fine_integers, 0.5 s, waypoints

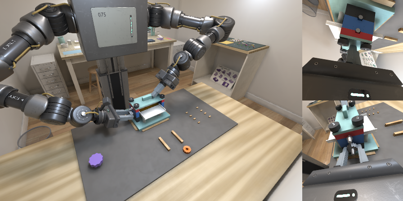R 413 -82 54, -3 92 -39, 100 3 0, 30. L 409 57 123, 4 -76 -65, 100 5 0, 0. Base. Camera 879 -239 497, -69 41 -59, 50 86 1
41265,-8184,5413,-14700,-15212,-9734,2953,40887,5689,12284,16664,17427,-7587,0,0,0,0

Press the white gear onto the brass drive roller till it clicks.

41267,-7325,5384,-14619,-15164,-9737,0,40787,5600,11637,16804,17620,-7558,22,1,0,-21
